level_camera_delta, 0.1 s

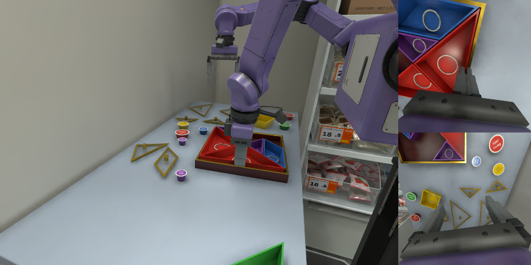R 94 155 880, 0 100 0, -100 0 10, 94. L 116 310 523, 3 100 9, -27 9 -96, 4. Base. Camera 355, 1 40 92, 100 -1 0

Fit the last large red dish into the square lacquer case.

R500500500 L500500500500500500509 B500500500
